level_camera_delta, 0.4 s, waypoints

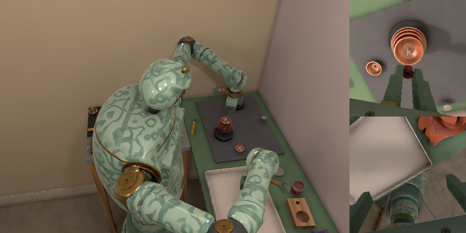R 254 905 532, 0 100 0, -19 0 -98, 110. L 275 1000 1061, 1 100 1, 34 -1 94, 15. Base. Camera 1168, 0 69 72, 100 0 0

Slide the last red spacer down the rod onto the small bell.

R500500500500500500500 L480508504500500501496 B500500500
